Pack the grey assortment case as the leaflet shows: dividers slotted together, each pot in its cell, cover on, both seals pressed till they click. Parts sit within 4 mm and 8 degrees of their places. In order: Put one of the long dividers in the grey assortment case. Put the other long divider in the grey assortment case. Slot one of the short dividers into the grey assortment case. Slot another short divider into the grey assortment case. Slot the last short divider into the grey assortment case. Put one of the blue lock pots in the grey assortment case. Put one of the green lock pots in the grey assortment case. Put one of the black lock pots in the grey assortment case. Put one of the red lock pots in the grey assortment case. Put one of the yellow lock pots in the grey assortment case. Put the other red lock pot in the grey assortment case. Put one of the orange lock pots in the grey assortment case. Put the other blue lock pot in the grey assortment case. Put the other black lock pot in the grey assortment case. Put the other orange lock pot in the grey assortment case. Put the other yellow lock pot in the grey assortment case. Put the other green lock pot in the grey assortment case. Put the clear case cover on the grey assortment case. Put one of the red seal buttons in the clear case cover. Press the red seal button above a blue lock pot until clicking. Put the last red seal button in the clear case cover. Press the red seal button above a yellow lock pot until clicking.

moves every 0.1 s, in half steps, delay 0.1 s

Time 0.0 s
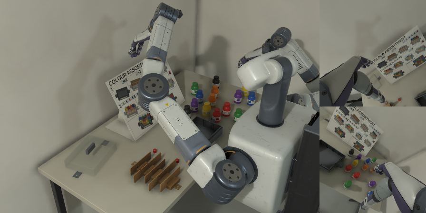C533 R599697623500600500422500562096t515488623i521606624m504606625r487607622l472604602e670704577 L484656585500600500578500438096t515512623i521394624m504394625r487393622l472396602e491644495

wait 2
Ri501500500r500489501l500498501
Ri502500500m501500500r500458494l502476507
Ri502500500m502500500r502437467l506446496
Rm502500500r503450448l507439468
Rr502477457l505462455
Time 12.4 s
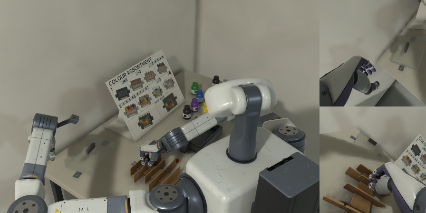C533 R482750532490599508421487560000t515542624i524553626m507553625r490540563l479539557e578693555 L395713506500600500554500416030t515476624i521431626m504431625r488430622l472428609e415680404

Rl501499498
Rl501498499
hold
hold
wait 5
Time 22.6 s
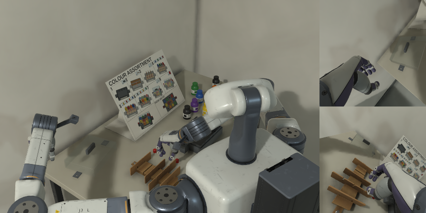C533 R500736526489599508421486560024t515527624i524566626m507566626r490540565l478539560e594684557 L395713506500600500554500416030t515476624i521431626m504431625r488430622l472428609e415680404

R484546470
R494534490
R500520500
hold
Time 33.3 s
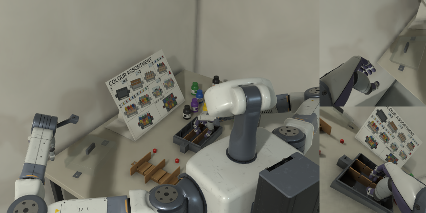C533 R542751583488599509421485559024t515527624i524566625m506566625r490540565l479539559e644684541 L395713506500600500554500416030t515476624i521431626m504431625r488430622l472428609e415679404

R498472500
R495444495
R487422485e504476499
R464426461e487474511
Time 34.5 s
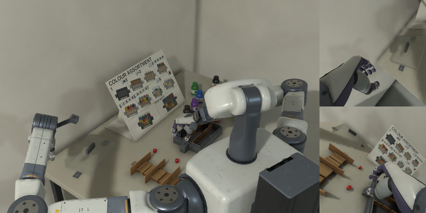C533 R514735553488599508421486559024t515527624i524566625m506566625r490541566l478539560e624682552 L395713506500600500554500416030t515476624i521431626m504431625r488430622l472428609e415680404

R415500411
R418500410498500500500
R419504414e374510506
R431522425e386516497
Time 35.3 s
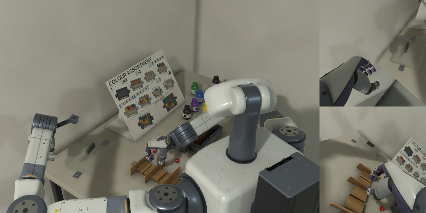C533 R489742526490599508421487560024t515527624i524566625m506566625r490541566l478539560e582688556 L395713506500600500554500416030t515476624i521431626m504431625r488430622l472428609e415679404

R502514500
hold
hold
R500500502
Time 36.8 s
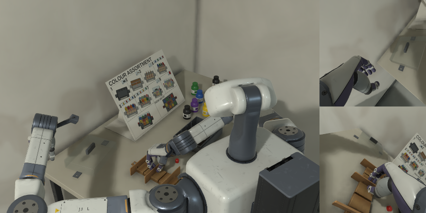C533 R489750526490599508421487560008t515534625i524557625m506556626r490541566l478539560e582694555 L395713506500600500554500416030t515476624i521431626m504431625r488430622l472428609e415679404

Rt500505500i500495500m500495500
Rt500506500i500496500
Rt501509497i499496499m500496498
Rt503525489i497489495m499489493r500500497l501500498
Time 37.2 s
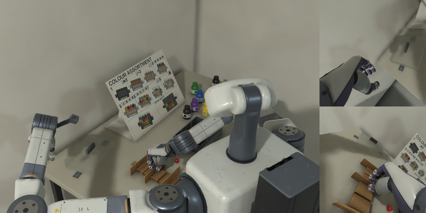C533 R489750526490599508421487560000t515537625i524553626m506552626r490541566l478539560e582694555 L395713506500600500554500416030t515476624i521431626m504431625r488430622l472428609e415679404

Rt505538478i495482490m498482488
Rt506541475i494480489m498480487r500500497l501500497
Rt506541475i494479489m498479487r500500497
Rl501499497
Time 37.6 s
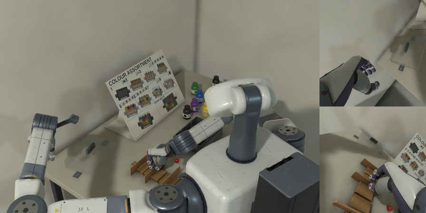C533 R489750526490599508421487560000t515540624i524552625m506552625r490540563l479539557e582694555 L395713506500600500554500416030t515476624i521431626m504431625r488430622l472428609e415679404

hold
Rm498479486
hold
hold
hold
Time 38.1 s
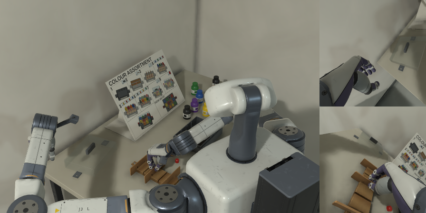C533 R489750526490599508421487560000t515540624i525552625m507552625r490540561l479539555e582694555 L395713506500600500554500416030t515476624i521431626m504431625r488430622l472428609e415679404

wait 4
R500488500e498488502
R500474500e499478504
R500458500e499472504
R502448502e505468505
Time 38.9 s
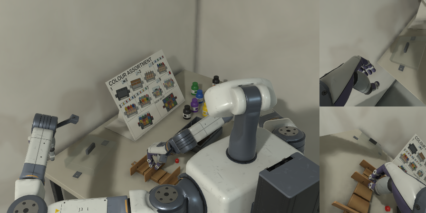C533 R489746526490599508421487560000t515540624i525552625m507552625r490540561l479539555e582691556 L395713506500600500554500416030t515476624i521431626m504431625r488430622l472428609e415679404

R511436515500508500500e509464504
R526432530500520500500e523460507
R546450558500540500500e537470508
R564478580498554500500e544488504
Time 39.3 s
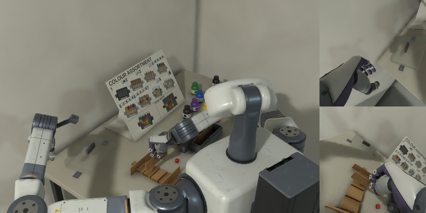C533 R492736530490599509426487566000t515540624i525552625m507552625r490540561l479539555e584686557 L395713506500600500554500416030t515476624i521431626m504431625r488430622l472428609e415679404

R575496595498562500500e554496504
R578500600500564500500
R578502598502564498500
R576500597500566498500
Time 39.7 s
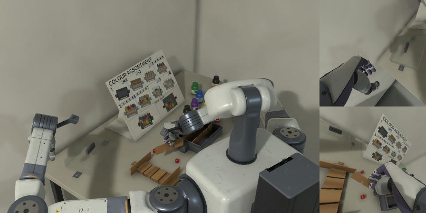C533 R506734548494599511457487590000t515540624i525552625m507552625r490540561l479539555e593684557 L395713506500600500554500416030t515476624i521431626m504431625r488430622l472428609e415680404

R576500597500564498500e541496499
R576500597500564500500
R576500597502564500500
R578500598500566498500
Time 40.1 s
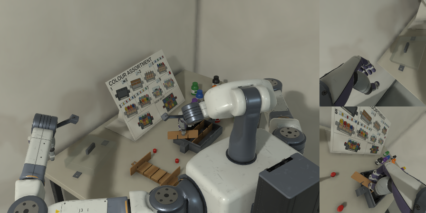C533 R523734568500599512503488599000t515540624i525552625m507552625r490540561l479539555e603684557 L395713506500600500554500416030t515476624i521431626m504431625r488430622l472428609e415680404

R578500600500564498500e521500497
R576500597500564498500e517494498
R573500592502560500500
R565502582502554500500
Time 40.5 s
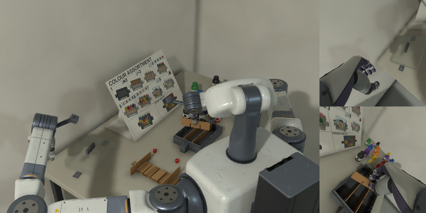C533 R537734587505599511543488589000t515540624i525552625m507552625r490540561l479539555e607684556 L395713506500600500554500416030t515476624i521431626m504431625r488430622l472428609e415679404

R546506560500538500500
R525512534500522498500
R510514512500510498500
R503512503
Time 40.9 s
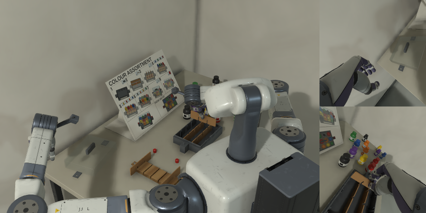C533 R544736595508599510559488580000t515540624i525552625m507552625r490540561l479539555e607685556 L395713506500600500554500416030t515476624i521431626m504431625r488430622l472428609e415679404

hold
R500504500
hold
hold
hold
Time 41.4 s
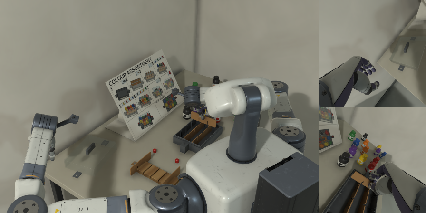C533 R544737595508599510560487579000t515540624i525552625m507552625r490540561l479539555e607686556 L395713506500600500554500416030t515476624i521431626m504431625r488430622l472428609e415679404

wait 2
R500502500500500498500
R498504498499500494500
R498506498498500489500
R498506498499500485500e479490503
R500508498499502487500
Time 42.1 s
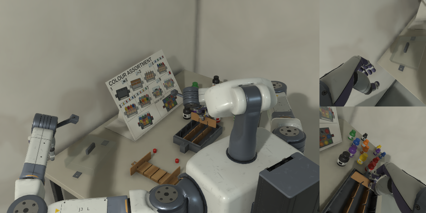C533 R544738595511599510559485579000t515540624i525552625m507552625r490540561l479539555e605686557 L395713506500600500554500416030t515476624i521431626m504431625r488430622l472428609e415679404

R500510498e485486503
R500512498e496490501
R500508500e496492501
R500508502
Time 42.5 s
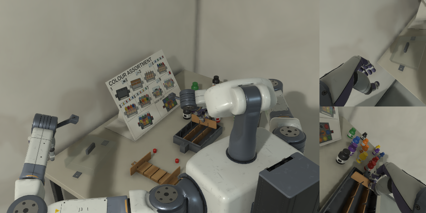C533 R544740594517598509559483579000t515540624i525552625m507552625r490540561l479539555e602684557 L395713506500600500554500416030t515476624i521431626m504431625r488430622l472428609e415679404

R497510503
R497510503503500503500
R498510500505500507500
R503510497506498510500
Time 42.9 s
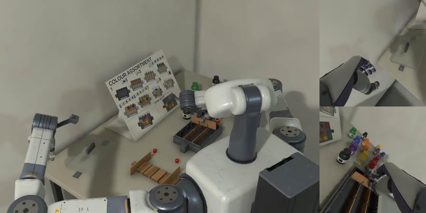C533 R544741595517598509559482579000t515540624i525552625m507552625r490540561l479539555e602684557 L395713506500600500554500416030t515476624i521431626m504431625r488430622l472428609e415679404

R505510497506498510500
R503512497506500508500
R500514498
R500514498
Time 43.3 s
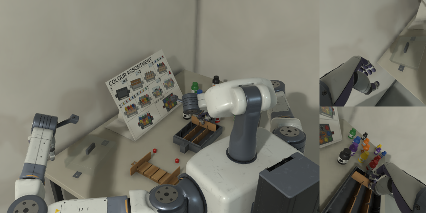C533 R544743594511598513559483579000t515540624i525552625m507552625r490540561l479539555e605686557 L395713506500600500554500416030t515476624i521431626m504431625r488430622l472428609e415679404

R502514498
R500514500
R500514500
R500514500
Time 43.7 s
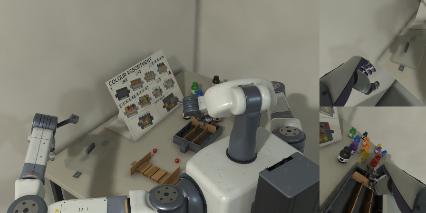C533 R545746594510598514560482578000t515541624i525552625m507552625r490540561l479539555e605688556 L395713506500600500554500416030t515476624i521431626m504431625r488430622l472428609e415679404

R500514498
R500514498
R500512500
R500514500
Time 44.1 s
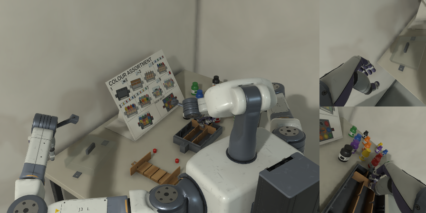C533 R545748594510598514560482578000t515541624i525552625m507552625r490540561l479539555e605688556 L395713506500600500554500416030t515476624i521431626m504431625r488430622l472428609e415679404

R498512500
R498510500
hold
hold
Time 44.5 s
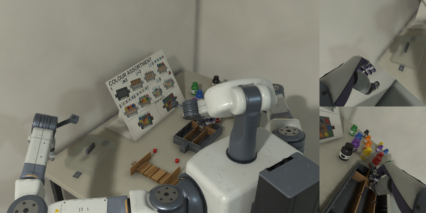C533 R545750594510598514560482578000t515541624i525552625m507552625r490540561l479539555e605690556 L395713506500600500554500416030t515476624i521431626m504431625r488430622l472428609e415679404

hold
Rt504530485i495485493m498485491l500499500
Rt501509497i499495498m499495498l500499500
Rt500499500i501501500m500501500l500501500
R500500498t500497500i502503500m500503500l500501500
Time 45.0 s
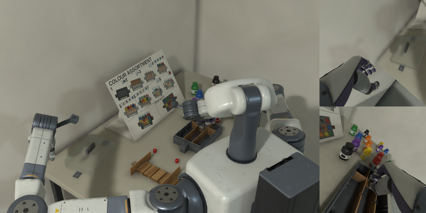C533 R545751594510598514560483578000t515540624i523553626m507553626r490540561l479538555e605690556 L395713506500600500554500416030t515476624i521431626m504431625r488430622l472428609e415679404

Rt500495500i500506500m500506500
Rt500486500i500514499m500514499r500500502l500500502
Rt500489500i499512499l500501503
Rt500493500i499507500m500507500r500499503
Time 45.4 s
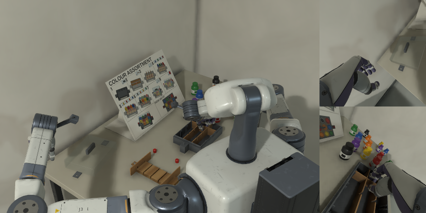C533 R544751594510598514560483578018t515531624i525563625m507563625r490540562l478539556e605690556 L395713506500600500554500416030t515476624i521431626m504431625r488430622l472428609e415679404

Rt500499500m500501500r500500502l501500502
Rr500500502l501500502
Ri500499500r500500502
hold
R500498500r500500501
R500486500
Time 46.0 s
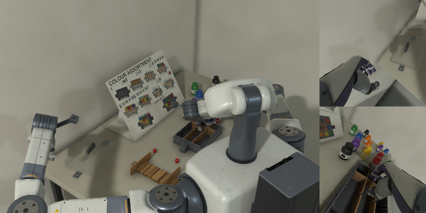C533 R545751594510598514560483578024t515527624i524567625m507567625r490540566l479539559e605690556 L395713506500600500554500416030t515476624i521431626m504431625r488430622l472428609e415679404

R498466500
R493436494e503466503
R481420485500494500500
R457430464500474500500
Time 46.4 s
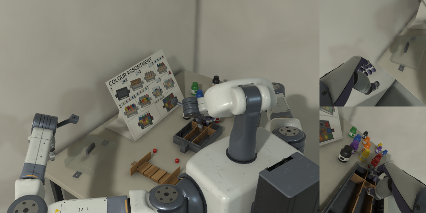C533 R544745594510598514560483578024t515527624i524566625m507567625r490540566l479539559e605687557 L395713506500600500554500416030t515476624i521431626m504431625r488430622l472428609e415679404

R432458446498452500500
R413482429498438500500e477484503
R406494426498436500500e467486503
R403500421496436499500
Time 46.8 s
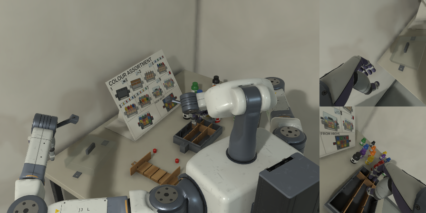C533 R531735583506599516533483593024t515527624i524566625m507567625r490540566l479539559e601681557 L395713506500600500554500416030t515476624i521431626m504431625r488430622l472428609e415680404

R401500420496436499500
R403502421498438500500
R403502423498438502500e459498501
R403502423498438502500e455490500
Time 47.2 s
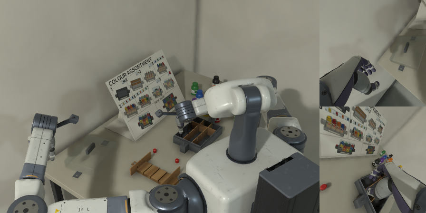C533 R512735568500599516493484598024t515527624i524566625m507567625r490540566l479539559e593681558 L395713506500600500554500416030t515476624i521431626m504431625r488430622l472428609e415679404

R405500423496438499500
R405500421498436500500
R403498423496436501500
R403500423498436502500e448502492
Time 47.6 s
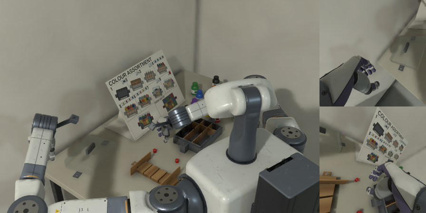C533 R493735553495599513453486587024t515527624i524566625m507567625r490540566l479539559e584681557 L395713506500600500554500416030t515476624i521431626m504431625r488430622l472428609e415680404

R406506427498440502500e450496493
R421524439498450500500e455506492
R441542454498462500500
R467546474498478500500
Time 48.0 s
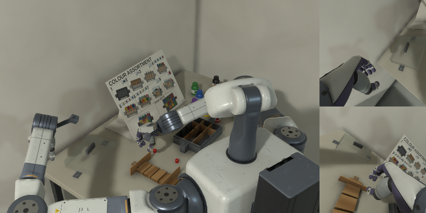C533 R477738540491599509425488565024t515527624i524566625m507567625r490540566l479539559e574682555 L395713506500600500554500416030t515476624i521431626m504431625r488430622l472428609e415679404

R488540491
R500526500
R502514500
hold
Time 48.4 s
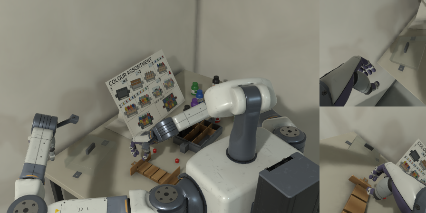C533 R474744538490599508421488559024t515527624i524566625m507567625r490540566l479539559e573685555 L395713506500600500554500416030t515476624i521431626m504431625r488430622l472428609e415679404

R500502500
hold
hold
R500510500t500505500i500495500m500495500
R500522500
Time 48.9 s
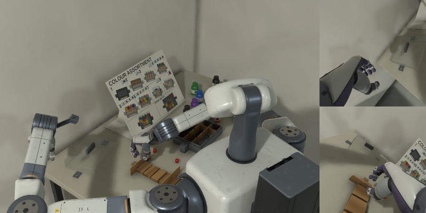C533 R474745538490599507421488560024t515527624i524566625m507567625r490540566l479539559e573686555 L395713506500600500554500416030t515476624i521431626m504431625r488430622l472428609e415679404

R500530500i500495500m500495500
R500528500t500504500i500495500m500495500
R500520498t500504500i500495500m500495500
Rt500504500i500495500m500495500
